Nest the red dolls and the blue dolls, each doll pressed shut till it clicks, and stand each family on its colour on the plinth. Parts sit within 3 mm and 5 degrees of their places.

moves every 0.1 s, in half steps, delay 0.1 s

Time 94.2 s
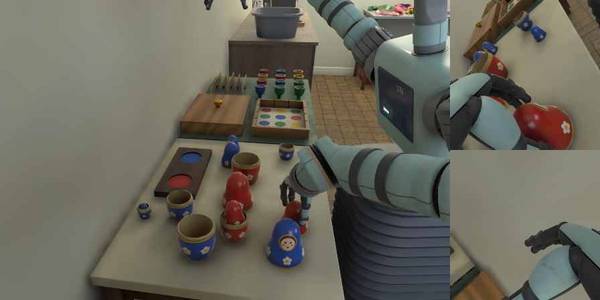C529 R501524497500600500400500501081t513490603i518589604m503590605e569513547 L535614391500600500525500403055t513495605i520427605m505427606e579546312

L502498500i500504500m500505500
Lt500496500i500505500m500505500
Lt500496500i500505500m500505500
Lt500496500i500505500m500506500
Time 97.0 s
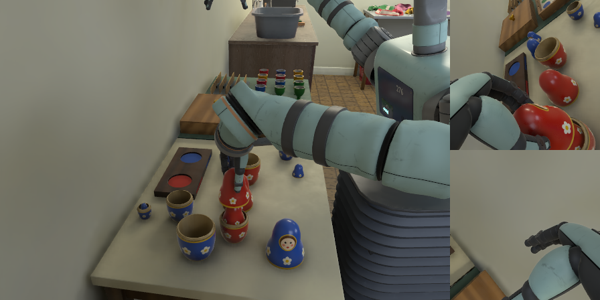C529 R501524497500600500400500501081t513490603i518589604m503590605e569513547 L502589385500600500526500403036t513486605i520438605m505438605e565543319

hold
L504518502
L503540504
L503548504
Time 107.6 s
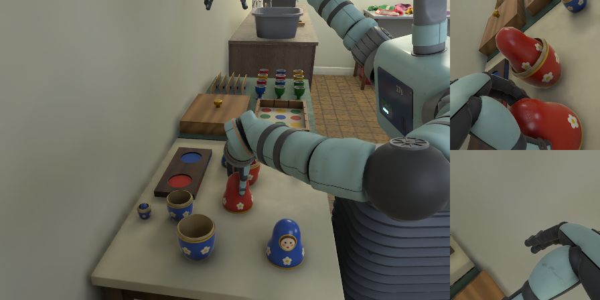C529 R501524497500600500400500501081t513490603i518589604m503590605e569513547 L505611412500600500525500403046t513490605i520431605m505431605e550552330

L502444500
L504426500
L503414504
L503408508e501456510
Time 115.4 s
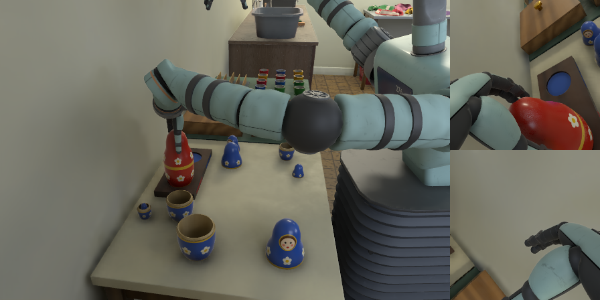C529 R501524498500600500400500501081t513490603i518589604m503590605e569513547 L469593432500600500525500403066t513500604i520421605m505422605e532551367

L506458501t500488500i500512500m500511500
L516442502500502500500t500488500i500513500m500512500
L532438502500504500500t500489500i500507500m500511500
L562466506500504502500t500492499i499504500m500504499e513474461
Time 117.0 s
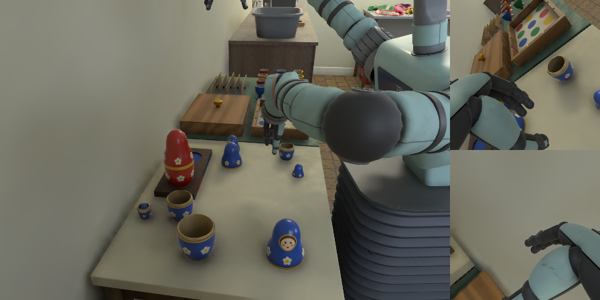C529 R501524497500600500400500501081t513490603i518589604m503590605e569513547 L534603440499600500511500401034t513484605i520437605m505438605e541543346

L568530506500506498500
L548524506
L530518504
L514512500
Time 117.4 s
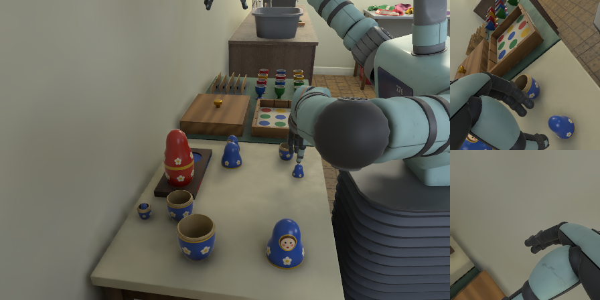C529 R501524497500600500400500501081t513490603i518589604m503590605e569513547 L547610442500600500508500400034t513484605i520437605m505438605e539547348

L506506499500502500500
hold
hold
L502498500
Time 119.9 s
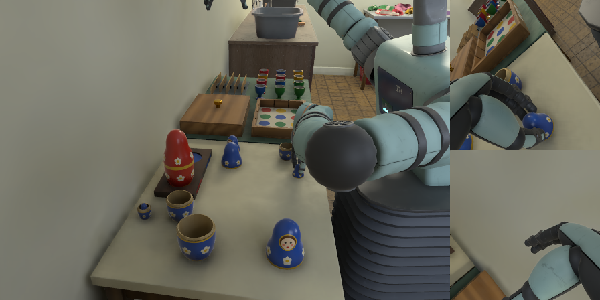C529 R501524497500600500400500501081t513490603i518589604m503590605e569513547 L548619442500600500507500400018t513477605i520446606m505446606e538555349

Lt500494498i500501499m500502499
Lt501489498i499502499m499504499
L502488498500498500500t501492498m500503499
L500470498t501492498i499503499m500504498
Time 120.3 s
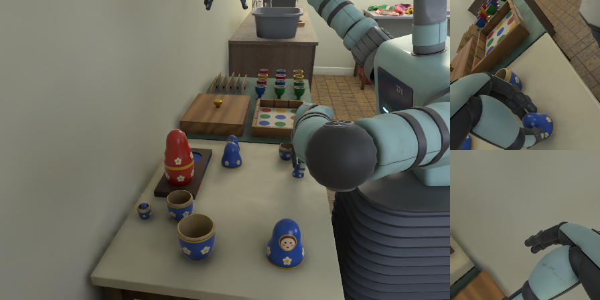C529 R501524497500600500400500501081t513490603i518589604m503590605e569513547 L548618442500600500508500400016t513475604i520446605m505446606e538554349

L489456495500496500500t500493498i500504499
L467446486500492500500
L445448475500488500500
L424460466500488500500
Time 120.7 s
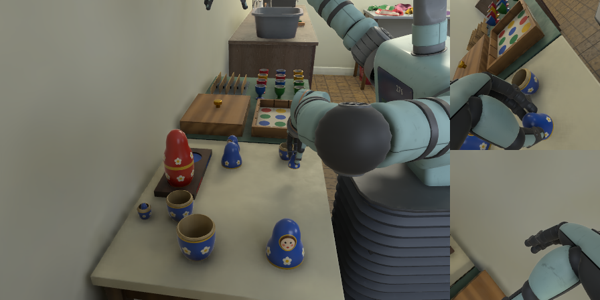C529 R501524498500600500400500501081t513490603i518589604m503590605e569513547 L542609439500600500512500401016t513475604i520447605m505446605e540547346

L412472461500486500500t501492498i499504499
L408480459500486500500t501491498m500505499
L408486460500486500500t501490497m500505498
L408486460500486502500i499505498
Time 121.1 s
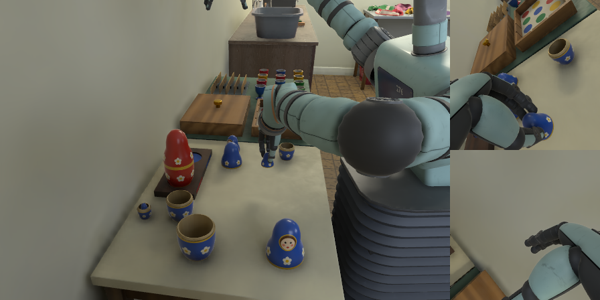C529 R501524497500600500400500501081t513490603i518589604m503590605e569513547 L523603431501600500522500403016t513475604i520447605m506446605e545543340

L406486460500486502500
L406486460500486502500
L408486460500486502500
L408486459500486502500e488508515
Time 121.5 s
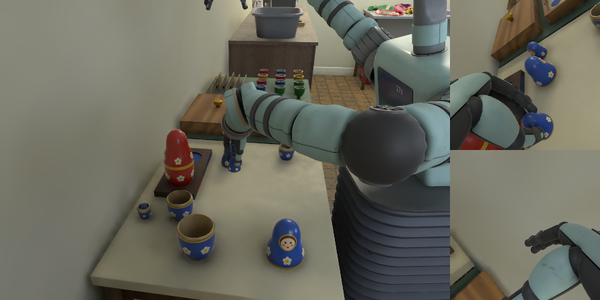C529 R501524497500600500400500501081t513490603i518589604m503590605e569513547 L501601422500600500533500405016t513475604i520447605m506446605e545545338

L408486460500486502500e486510518
L408486460500486502500e481512526
L408486460498486502500
L408486462498486502500
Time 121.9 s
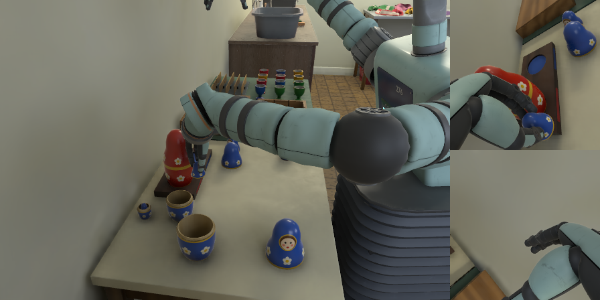C529 R501524497500600500400500501081t513490603i518589604m503590605e569513547 L480598413501600501542500409016t513475604i520447605m506446605e543547341

L408492462500486502500
L406500462500486502500
L420516466498486502500
L443532475498488502500
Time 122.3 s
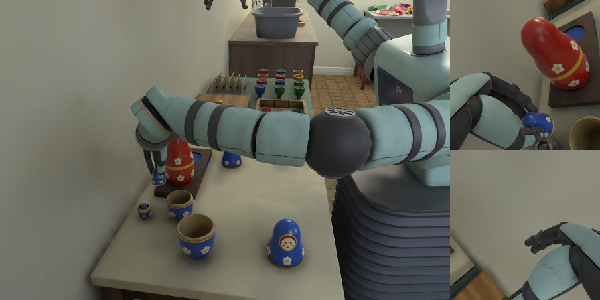C529 R501524497500600500400500501081t513490603i518589604m503590605e569513547 L459598404501600501551500414016t513475604i520447605m506446605e537552352

L465538486500492502500
L487532494500494502500
L498522498498496502500
L502510500
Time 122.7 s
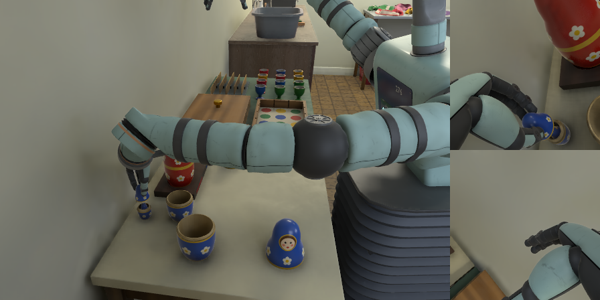C529 R501524497500600500400500501081t513490603i518589604m503590605e569513547 L452606401501600500556500417016t513475604i520447605m506446605e533558360

L502504500
hold
hold
hold
hold
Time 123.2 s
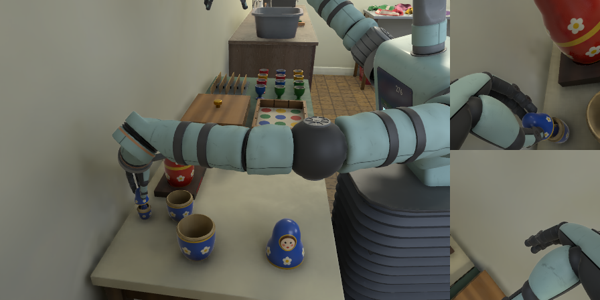C529 R501524497500600500400500501081t513490603i518589604m503590605e569513547 L452607401500600500556500417016t513475604i520447605m506446605e533559361

hold
L506496501500498500500
hold
L506496499
hold
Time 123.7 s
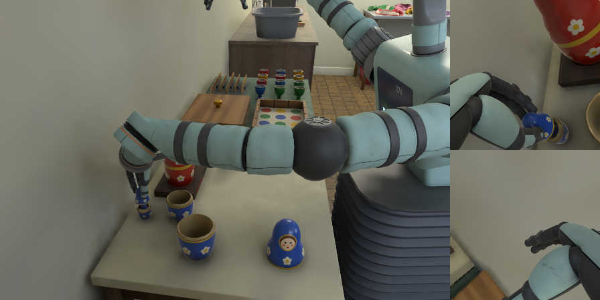C529 R501524497500600500400500501081t513490603i518589604m503590605e569513547 L452607402500600500557500418016t513475604i520447605m506446605e533559360

hold
L504496500
L504498500t502489497m499506498
L506512501500500504500
L506526503499500506500t501488497i499505499
L504522500
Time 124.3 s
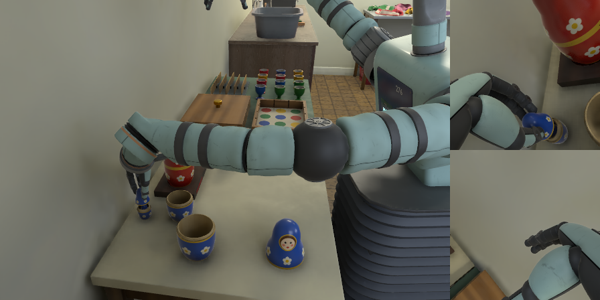C529 R501524498500600500400500501081t513490603i518589604m503590605e569513547 L452608402499600500557500418016t513475604i520447605m505447605e534559359

L504512500502500502500
L504506500e497502508
L504506499
L504508499
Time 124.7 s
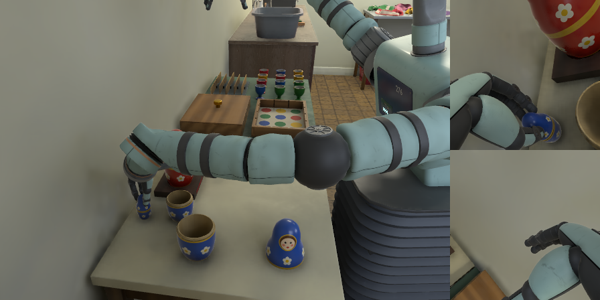C529 R501524497500600500400500501081t513490603i518589604m503590605e569513547 L452612402497600500557502418015t513475604i520447605m505446605e534560359

L504510500
hold
L502508498
hold
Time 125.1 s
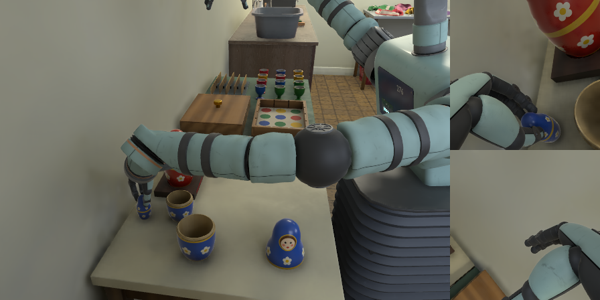C529 R501524497500600500400500501081t513490603i518589604m503590605e569513547 L452613402497600501557502418015t513475604i520447605m505446605e534561359

L504508499
hold
L504504499
L504490499
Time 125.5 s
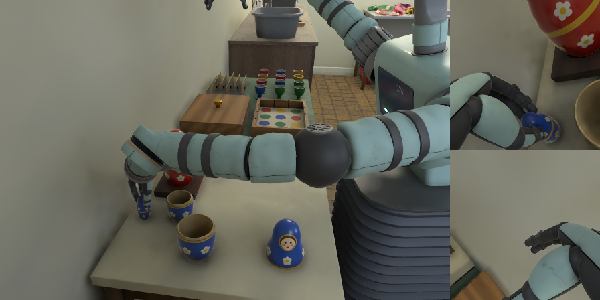C529 R501524498500600500400500501081t513490603i518589604m503590605e569513547 L452613402497600501557502418015t513475604i520447605m505446605e534561359

L504470499
L504440500
L506416501
L512402503
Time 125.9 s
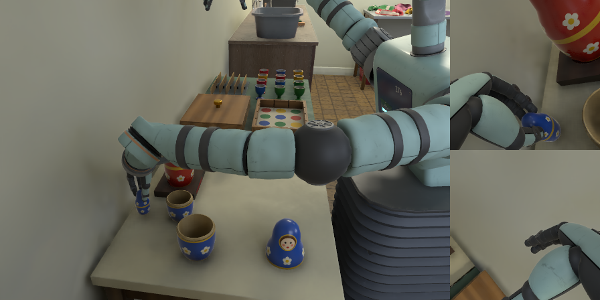C529 R501524497500600500400500501081t513490603i518589604m503590605e569513547 L452605402497600500557502418015t513475604i520447605m505446605e534555357

L517400508
L538414523e508448487
L560436538e516450472
L577466548e523460464
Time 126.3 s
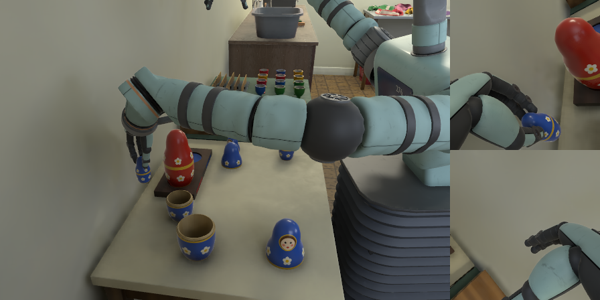C529 R501524497500600500400500501081t513490603i518589604m503590605e569513547 L458585406497600500557502418015t513475604i520447605m505446605e537543352

L584490555500502500500e520474470
L588506557t500489497m501506498e515480480
L587512559
L587514559
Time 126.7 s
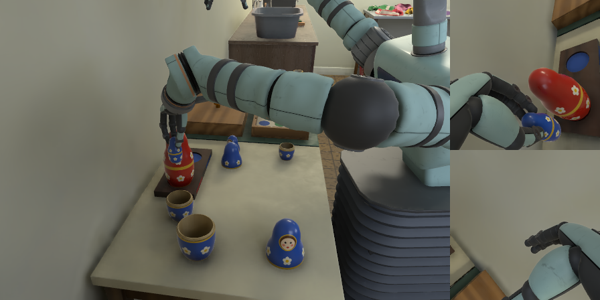C529 R501524497500600500400500501081t513490603i518589604m503590605e569513547 L476584418496600500556502417015t513475604i520447605m505446605e542537346

L587514559
L587514559
L588514557
L588514557
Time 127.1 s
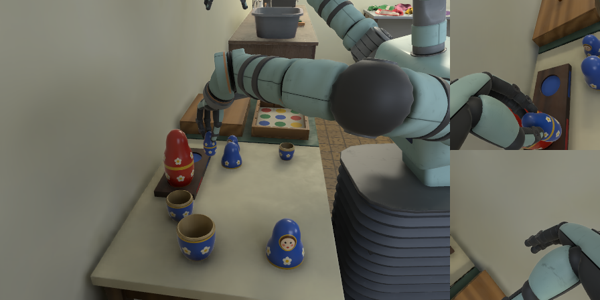C529 R501524497500600500400500501081t513490603i518589604m503590605e569513547 L494587431496600500556502417015t512475604i520447605m506446605e543532348

L587514559
L586514557
L586512557e488480545
L586514557
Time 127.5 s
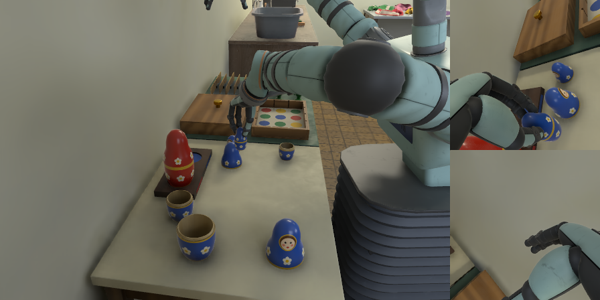C529 R501524497500600500400500501081t513490603i518589604m503590605e569513547 L511591442497600500556502417015t512475604i520447605m506446605e542529353

L586514557
L586514557
L584514555
L573514547
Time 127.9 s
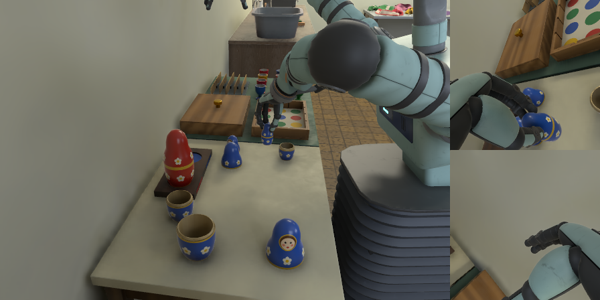C529 R501524498500600500400500501081t513490603i518589604m503590605e569513547 L532595457497600500556502417015t512475604i520447605m506446605e538525370

L558516537
L541514525
L526510515
L513508506
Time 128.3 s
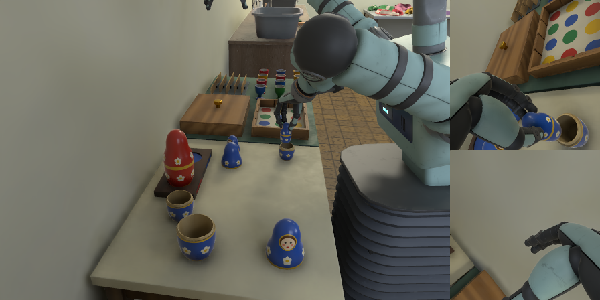C529 R501524498500600500400500501081t513490603i518589604m503590605e569513547 L543599464497600500556501417015t512475604i520447605m506446605e537526380

L506504501
hold
L502498498
hold
hold
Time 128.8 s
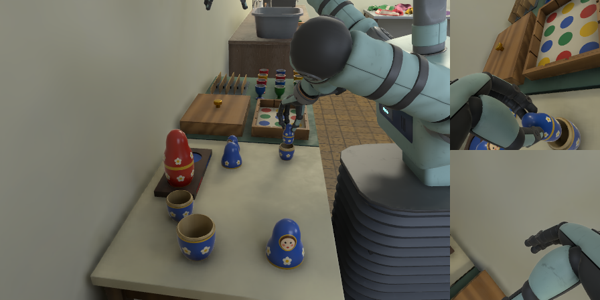C529 R501524498500600500400500501081t513490603i518589604m503590605e569513547 L544600465497600500556502417015t512475604i520447605m506446605e536527381

hold
hold
L499498496
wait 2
Lt502489497m499507497
